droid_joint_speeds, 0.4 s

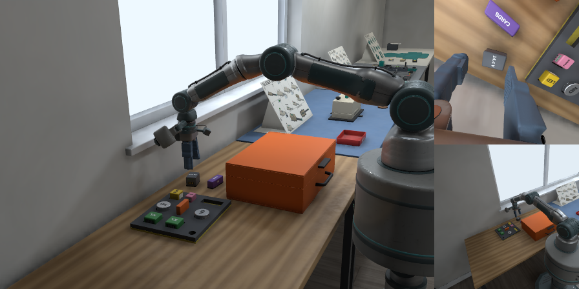R joints -11 69 50 0 61 -11, 762 142 90, 0 0 -100, -37 93 0, 69. Torso joints 251. Base. Camera -247 1276 685, 58 -75 -32, -80 -60 -3

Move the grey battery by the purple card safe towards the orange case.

[0.01, 0.04, 0.03, 0.01, -0.08, -0.05, 0.24, 0.000, 0.000, 0.000, 0.000]
